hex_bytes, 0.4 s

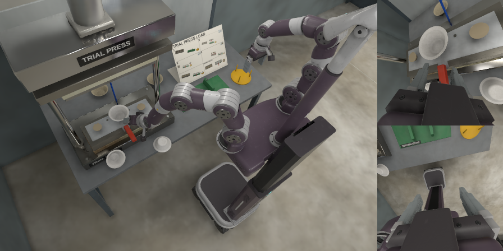R 396 942 946, 0 100 0, 82 0 57, 94. L -230 1175 723, -57 72 39, 82 54 20, 55. Base. Camera 2209, 6 85 52, 100 -7 0

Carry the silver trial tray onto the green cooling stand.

8037FC80080080080000072E80080368D8694BE693800800800
